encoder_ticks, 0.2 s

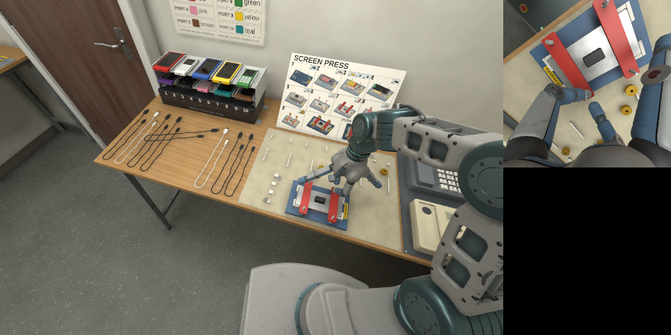R joints 79 -96 18 110 0 52 13, 440 -58 69, 0 0 -100, 100 7 0, 15, tips 0 -17 157, 124 0 138, 0 17 158, -123 0 139. Torso joints 530. Base. Camera 13 173 690, 59 8 -80, 13 -99 0
2946,958,2250,3300,2051,2641,2194,15,0,-17,157,124,0,138,0,17,158,-123,0,139,530,0,0,2048

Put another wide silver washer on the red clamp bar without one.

2942,961,2234,3294,2051,2662,2194,15,0,-17,158,124,0,138,0,17,158,-124,0,138,530,0,0,2048
